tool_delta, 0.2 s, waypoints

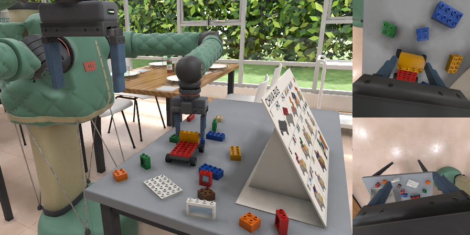R -148 89 449, 0 100 0, -95 0 33, 107. L 38 347 859, 0 100 0, 94 0 -34, 74. Base. Camera 1154, -1 32 95, 100 2 0

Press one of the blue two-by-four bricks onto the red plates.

R500500500 L500500481 B500500500
